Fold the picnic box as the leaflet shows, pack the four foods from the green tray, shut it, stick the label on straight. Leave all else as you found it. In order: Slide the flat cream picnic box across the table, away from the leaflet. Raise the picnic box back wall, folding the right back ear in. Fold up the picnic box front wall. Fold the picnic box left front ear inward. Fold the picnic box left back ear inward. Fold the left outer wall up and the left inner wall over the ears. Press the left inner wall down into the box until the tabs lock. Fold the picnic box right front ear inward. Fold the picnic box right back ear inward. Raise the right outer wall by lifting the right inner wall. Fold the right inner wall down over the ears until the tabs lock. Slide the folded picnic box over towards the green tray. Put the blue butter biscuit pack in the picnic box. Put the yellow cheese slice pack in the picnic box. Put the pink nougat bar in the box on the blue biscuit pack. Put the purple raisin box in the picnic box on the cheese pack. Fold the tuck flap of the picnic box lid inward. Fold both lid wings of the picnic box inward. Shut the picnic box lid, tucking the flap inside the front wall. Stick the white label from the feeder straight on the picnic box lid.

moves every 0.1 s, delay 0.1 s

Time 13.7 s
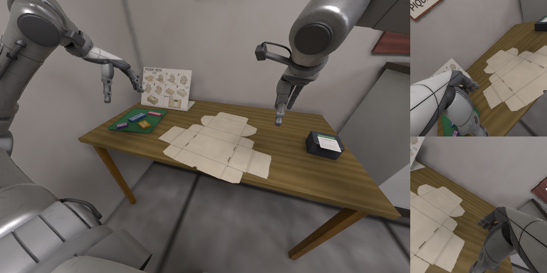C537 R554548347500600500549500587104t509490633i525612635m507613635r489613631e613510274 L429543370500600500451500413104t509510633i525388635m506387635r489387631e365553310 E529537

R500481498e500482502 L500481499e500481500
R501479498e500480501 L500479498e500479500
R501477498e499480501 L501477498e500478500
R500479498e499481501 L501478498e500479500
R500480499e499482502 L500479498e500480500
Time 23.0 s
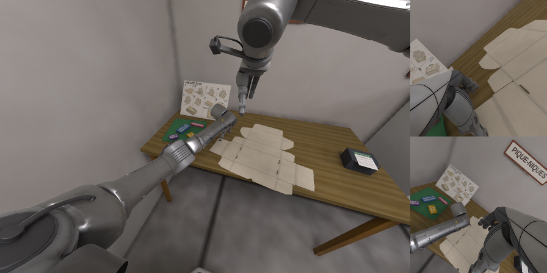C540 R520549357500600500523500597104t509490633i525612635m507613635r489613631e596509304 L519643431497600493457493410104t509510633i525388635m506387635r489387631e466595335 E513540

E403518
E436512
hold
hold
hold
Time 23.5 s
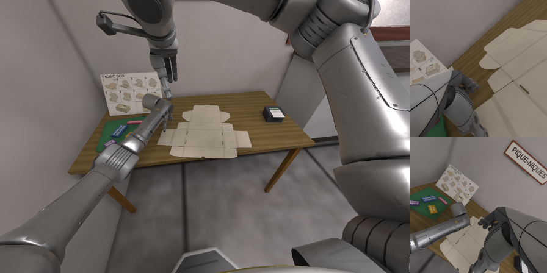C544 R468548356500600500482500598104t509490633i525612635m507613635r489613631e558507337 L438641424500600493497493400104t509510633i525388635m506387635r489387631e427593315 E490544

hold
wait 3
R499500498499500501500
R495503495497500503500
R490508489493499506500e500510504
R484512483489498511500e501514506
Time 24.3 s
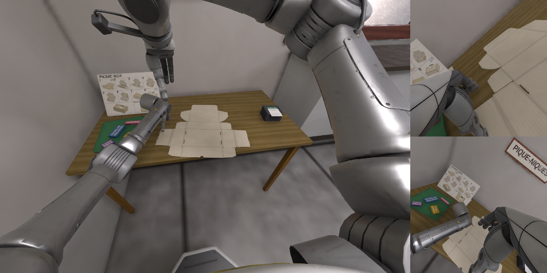C544 R465549354497600496481503598104t509490633i525612635m507613635r489613631e557508338 L436641423500600493497493400104t509510633i525388635m506387635r489387631e426593314 E489544

R478513477484499515500e502519508
R473512471479500519500e501525509
R469509466474501522500e502531510
R466503462468503525500e503536511
R466493460462506528500e504541511
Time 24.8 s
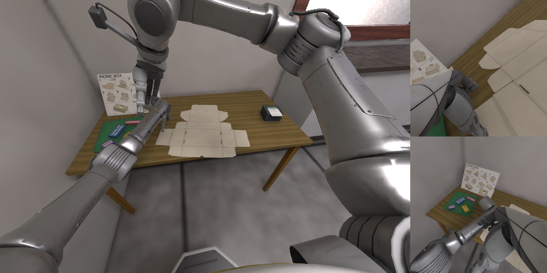C544 R451554341470589466476528593104t509490633i525612635m507613635r489613631e558518342 L436641423500600493497493400104t509510633i525388635m506387635r489387631e426593314 E489544

R467481464455510530500e506544509
R470469473449513530500e507550508
R476457488443516530500e507555506
R484450508437519529500e509558504
R493450532433521527500e508562500
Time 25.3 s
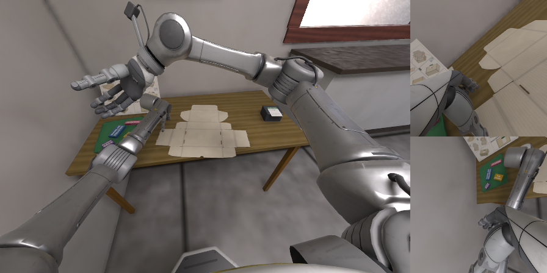C544 R432536324426499433460581543104t509490633i525612635m506613635r489613631e561540346 L436641423500600493497493400104t509510633i525388635m506387635r489387631e426593314 E489544

R503457557431523526500e509563496
R514472579428524525500e510564492
R525496596426524523500e509562489
R534524606425525522500
R543554606425526520500
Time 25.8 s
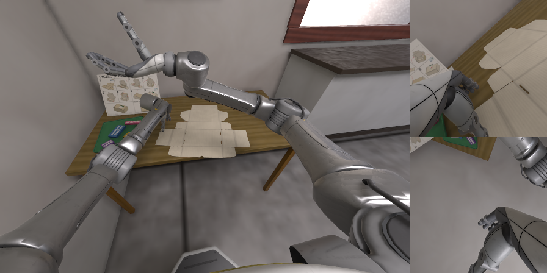C544 R438519368434430529425556464104t509490633i525612635m506613635r489613631e566569344 L436641423500600493497493400104t509510633i525388635m506387635r489387631e426593314 E489544

R550584596425526519500e508557478
R555608580426526518500e507557474
R571605575431531520500
R595587576438538524500
R609578567443543527500e506524484
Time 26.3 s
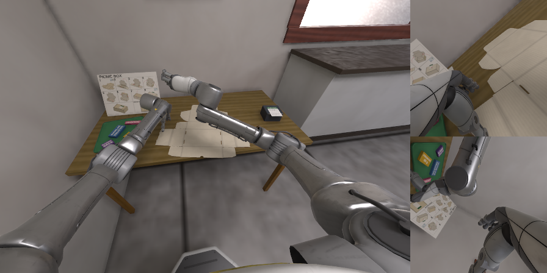C544 R467565416480504598403483481104t509490633i525612635m506613635r489613631e572597333 L436641423500600493497493400104t509510633i525388635m506387635r489387631e426594314 E489544

R610579546448544528500e506519487
R603578524454543527500e505517487
R591574505459540525500e504516488
R578566492464537522500e503513489
R566559483469534518500e502511491
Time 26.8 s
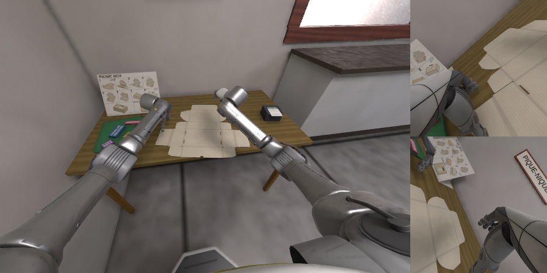C544 R528615435516588544450469581104t509490633i525612635m506613635r489613631e577608324 L436641423500600493497493400104t509510633i525388635m506387635r489387631e426593314 E489544

R553550479474530515500e502509492
R542540479478525512500
R532531481482520509500
R521521484487514506500
R512512489492509503500
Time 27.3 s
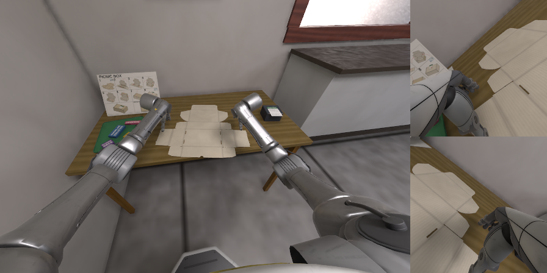C544 R551639423502600498498502600104t509490633i525612635m506613635r489613631e579614319 L436641423500600493497493400104t509510633i525388635m506387635r489387631e426593314 E489544

R504504494
hold
hold
hold
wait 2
R499497498
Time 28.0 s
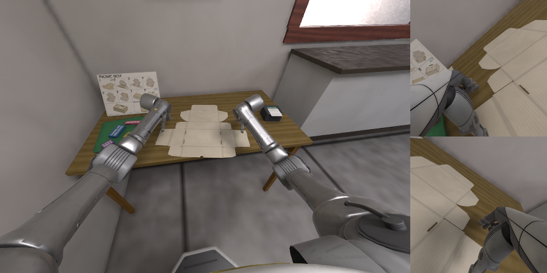C544 R553641421500600493503507600104t509490633i525612635m506613635r489613631e579615318 L436641423500600493497493400104t509510633i525388635m506387635r489387631e426593314 E489544

hold
hold
hold
R500503498 L500503498
R500509497 L500509498
R499518496 L501518497
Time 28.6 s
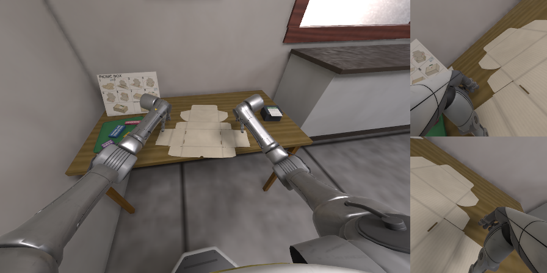C544 R553641421500600493503507600104t509490633i525612635m506613635r489613631e579615318 L436641423500600493497493400104t509510633i525388635m506387635r489387631e426593314 E489544

R500524496 L502525497
R500525496 L501525497
R500522496 L501521498501501500500
R499516497 L500515497
R499510498500501500500 L500510497
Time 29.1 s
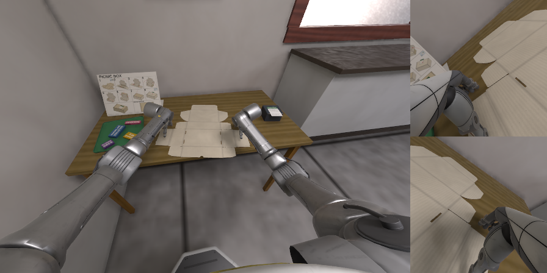C544 R554654419500600493503507600104t509490633i525612635m506613635r489613631e579619314 L437654423500600493497493400104t509510633i525388635m506387635r489387631e430595314 E489544

R499506498 L500506497
R500503499 L500502497
R500503499 L500502497
L500502498499500500500
hold
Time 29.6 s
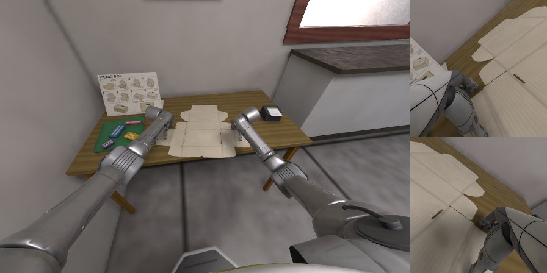C544 R554657420500600494504506600104t509490633i525612635m507613635r489613631e578620314 L437657424500600494497494400104t509510633i525388635m506387635r489387631e431595314 E489544

hold
R500501496m500500501 L500501493
R501501493499499500500 L500501489m501498501
R501500488499498500500 L501500481499499500500
R501500484498497500500 L502500472499497500500m501503501
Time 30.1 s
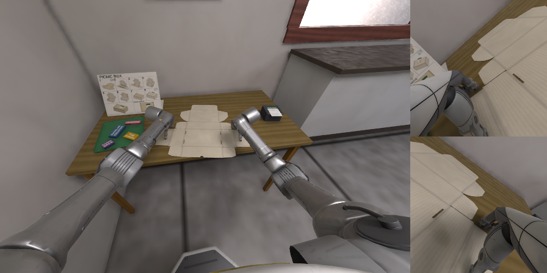C544 R554657418500600494503506600104t509490633i525612635m507616635r489613631e579621313 L437657422500600494497494400104t509510633i525388635m506384635r489387631e429598312 E489544

R502500481498497500500m500495501 L502500466499496500500m501504501
R502500480499496500500 L502499463498496499500m500504500e481526476
R502500481499496500500m500495501 L503500463498496499500e478521477
R502500481498496500500 L503500463499496500500e483520477
R502500481498496501500m500496501 L503501463499496500500
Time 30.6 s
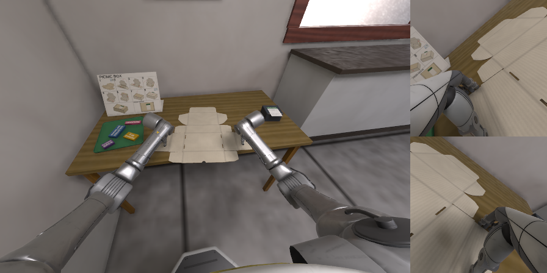C544 R555657410501600494497506600104t509490633i525613635m507614635r489613631e584625306 L439657406500600495504495400104t509510633i525387635m507387635r489387631e418615298 E489544

R503500481499496501500 L503501463498496500500
R503501481499495500500e513503490 L503501463498496500500m500503501
R502501481499495500500 L503501464498496499500
R502501481498496500500 L502501465498496499500
R502500482498496500500m500496500 L502501467498496500500
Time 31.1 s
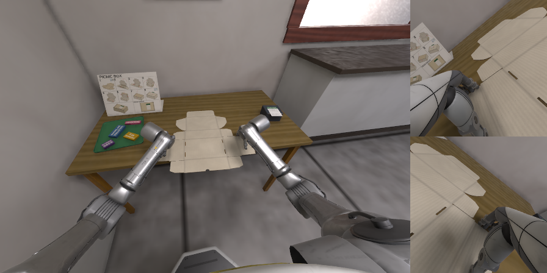C544 R556657401501600495488505599104t509490633i525613635m507613636r489613631e590627299 L441656387501600495511495401104t509510633i525387635m507386635r489387631e414627284 E489544

R501501486 L501501474498497500500m499503501
R501501491499498500500 L501501483498498500500
L500501491
R500500498m500498501
R500500498
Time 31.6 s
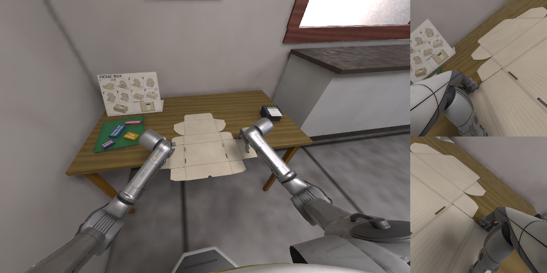C544 R557657395501600494484506599104t509490633i525613635m507612635r489613631e593629295 L442656376501600494516494401104t509510633i525387635m506386635r489387631e414632277 E489544

Lm500504500
R500499498 L499501498
R499494500m500498500 L498495500
R497486502m500499500 L497488502
R495478506501499501500m500501500 L500481503500501500500m500501500
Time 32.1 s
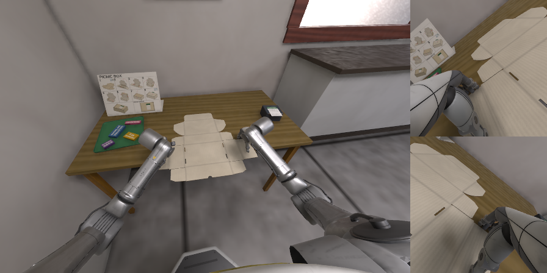C544 R556655395501600493484507598104t509490633i525613635m506610636r489613631e593628295 L441655376501600493516493401104t509510633i525387635m506390635r489387631e414632277 E489544

R494475509503497502500t501504501i500498501m500499500r500498500 L506477500500502500500t501496501i500502501m500502500r500502500
R493482511506492503500t501507501i500495501m500495500r500495500 L520485489499502500500t501493501i500505501m500505500r500505500
R493490513509488505500t501509500i500492500m500492499r500492500 L534495478498503500500t501491500i500508500m500508500r500508500e510503499
R493495515510486506500t502510500i500492500m500490500r500490500 L542501472498503500500t502490500i500508499m500509500r500510500e503502497
R493497515510485507500t502510500i500494499m500490500r500490500 L545503470498503499500t502490500m500510500r500510500e504502498
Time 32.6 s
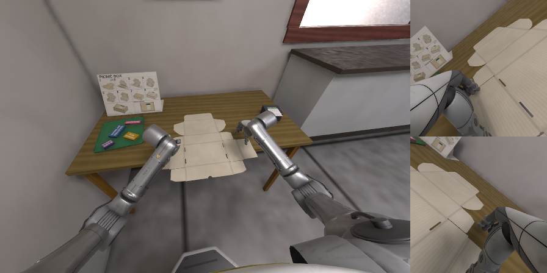C544 R553647402495600503470496595089t510499634i525604637m506604635r489606631e594625299 L452649371500600492512492401088t510501634i525397637m506397635r489394631e416631279 E489544

R493497515511485507500t501504500i500494499m500495500r500495500 L544504470498503499500t502490500i500506499m500510500r500510500e503501500
R493497515511485507500t501504500i500498499m500495500r500495500 L544504470498504500500t501495500i500505500m500505500r500505500e506501501
R492497516511485507500i500497500r500495500 L545504469498504500500t501497500i500506500m500504500r500505500e506498505
R493497516511485506500t500503500m500499500 L546504469497504499500t500499500i500502500m500501500r500504500e505495509
R493498515511485506500t501513500i500492501m500497500 L544504470497503499500t500491500i500505501m500503500e501491514
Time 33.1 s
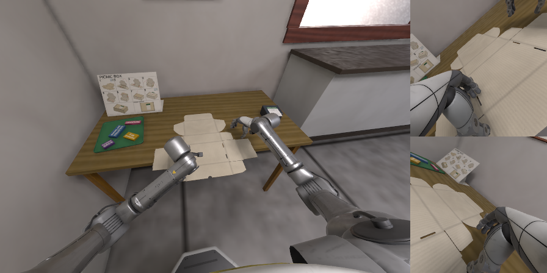C544 R548646412480596519447473580072t512507634i525597636m506595635r489595631e597622301 L477651355500599489505489401068t512491634i525406635m506408635r489406631e418632279 E489544

R493499515511485507500t500501500i500498500m500499500 L541504472498503499500t500499500i500502500m500501500r500501500e503491515
R493498516511485507500 L530507479t500496500i500504500m500502500e503493511
R493499515510485507500t499494500 L519510487499502499500t499503500i500501500m500499500e500494508
R491504510509485507500 L508513494m500499500e498496504
R490510505508487508500 L501515497
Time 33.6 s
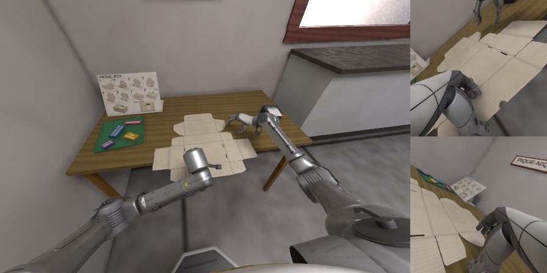C544 R544646421462588528431453555069t512509634i525594636m506593635r489594631e598616308 L494655344500599487501487401062t512487634i524409636m506409635r489408631e419628284 E489544

R489513501507489507500 L499513498
R488512498505492506500 L499510499t500501500
R487507497502496503500 L499506499i501500500
R487503497
R491500497500500500500 L500498499
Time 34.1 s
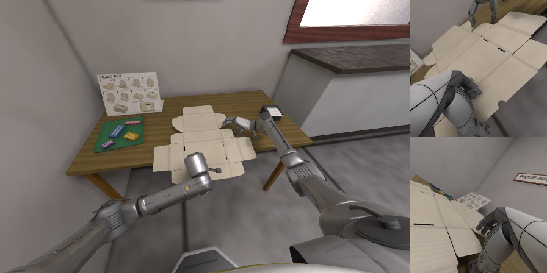C544 R537651421449581529430441540069t512508634i525594636m506593635r489594631e590616313 L494661344500599487501487401064t512489634i525409636m506409635r489408631e419629282 E489544

R494499497 L500496499
R496499498 L500490499
L499484500i500499499
L499481503i500499500
L500482509
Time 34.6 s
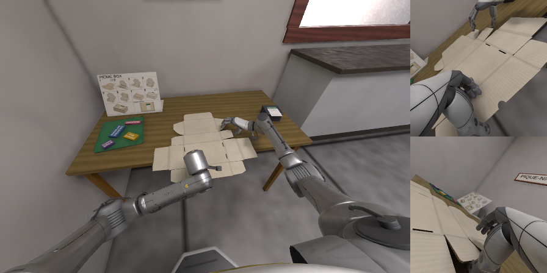C544 R535652421449581529430441540070t512508634i525594636m506593635r489594631e589617313 L494656344500599487501487401064t512489634i525409635m506409635r489408631e419628284 E489544

L500485524e500479526
L500488540e498468535
L500491549e505470532
L501493551e512476526
L502501541
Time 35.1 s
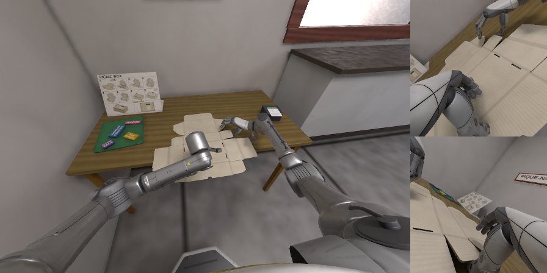C544 R535652421449581529430441540069t512508634i525594636m506593635r489594631e589617312 L495650363500599486501486401065t512489634i525408636m506409635r489408631e421617296 E489544

Rt500499499 L501510530
L501516518
L500517509501500500500
L499516504
L499514503
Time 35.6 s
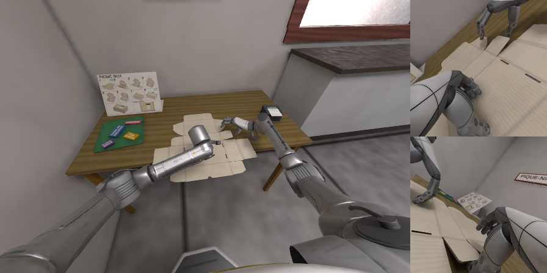C544 R535652421449581529430441540070t512508633i525594636m506593635r489594631e589617312 L496656376500599486501486401063t512489634i525410635m506409635r489408631e426613302 E489544

Rt500500501 L498516501i500497500
L498517500
Li500492501m501495501
Rt500502500 Li500490502m501493502
Rt500503500 Li500488502m501491502
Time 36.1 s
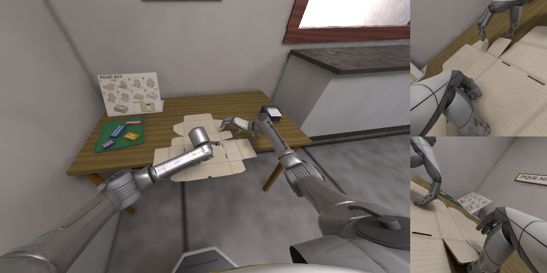C544 R535651422449581529430441540072t511506634i525594636m506593635r489594631e589617314 L496657379501600490501490400058t512489634i524416634m506414634r489408631e427614302 E489544

Li501486502m501491502
Li501484501m501490502
Rt500503500 Li501483501m501490502
R499501501 Li502482500m501490502
R499501502t501504500 Li502480500m501489502
R499501502 Li502479500m501489502
Li502478500m501488502
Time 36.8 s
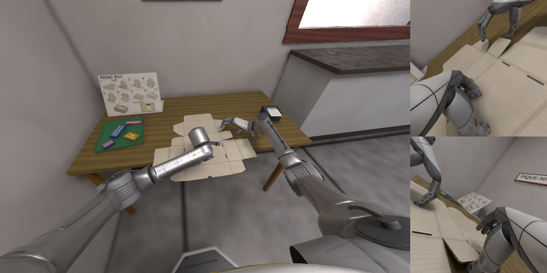C544 R535652422449581529430441540070t512508634i525594636m506593635r489594631e588617315 L496656379501600491501491400060t512489634i524415635m507411635r489408631e427614303 E489544

Li502477499
Li502476499m500488502
R497499500499498499500t500502501i500498500m500497500r500497500 Li503475499m500488502
R494496498498495496500t500501500i500496500m500496500r500496500 Li503474498
R491493496497492493500t500501500i500494500m500495500r500495500 Li503473498m500487502
R489491494496489491500t500499500m500495500r500495500 Li503473497
R489492493495487489500i500496500m500495500r500495500 Li503473497
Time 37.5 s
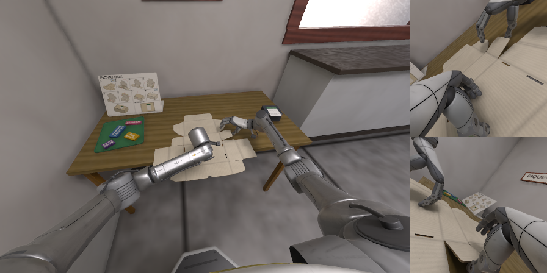C544 R533650421452584524424446536066t512508634i525590636m506590635r489590631e588614318 L496656379501600491501491400062t512489634i524412635m506410635r489408631e426614303 E489544

R489492493496486489500i500495500m500496500r500496500
R489493494497486489500t500506500i500498500m500500499r500496500 Lm501487502
R490495494497486488500t501514499i500496499m500499499
R491497494497487488500t501521498i500493498m500497499 Li502483498
R491498495498487488500t501520498i500492499m500496500 Li501487498
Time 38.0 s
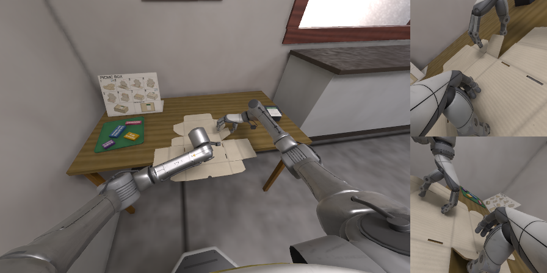C544 R528647416466594508408466517057t512511634i524584635m506585635r489583631e585604327 L496656379501600491500491400068t512489634i526401635m506409635r489408631e426614303 E489544

R491498496499487487500t501515498i500491499m500492499r500499500 Li501490499m501487502
R491498497499488486500t500512498i499491499m500492499r500495500 Li500494499
R492499497499489486500t499509498r500493500 Li500498500m501486502
R493500498500490487500t500511498i499491499m500492500r500492500 Li499501500
R494500499501491488500t500510498i500492499m500492500r500491500 Li499504500
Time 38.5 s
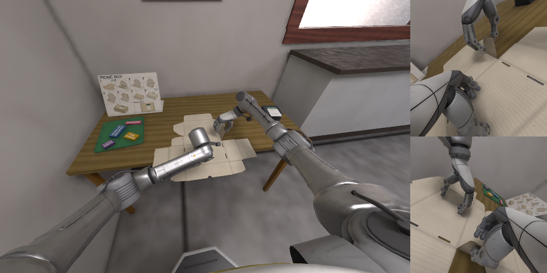C544 R525646413490599500401490495024t516533632i524570633m506575634r489578631e577595335 L496656378501600492501492400071t512490634i527396635m506410635r489408631e427614302 E489544

R496500499500494491500t500509498i500493499m500493500r500491500 Li498506500m501485502
R497500499500497495500t499508498i500494499m500494499r500492500 Li498508501m502484502
Rt499507498i500495499m500495499r500493500 Li498511501
Rt499507498i500496499m500495499r500495500 Li498513502m502483503
Rt499507498i500496500m500496500r500496500 Li497515502m502482503
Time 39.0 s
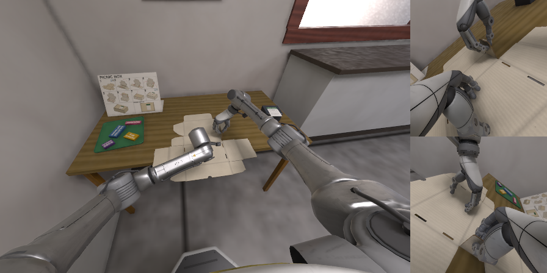C544 R524646412503600501401503485003t518543630i524560632m506564633r489565631e573591337 L496656379501600492501492400070t512490634i527397634m506411635r489408631e427614302 E489544

Rt499507498i499495499m500497500r500497500 Li497517501
Rt499507498i499493499m500497500r500497500 Li497519500
R499500497500500499500t500509497i499493498m500496500r500497500 Li497519500m501482502
R499499490501501497500t500510497i499492498r500497500 Li498518500m501481502
R499498483502503496500t500511496r500497500
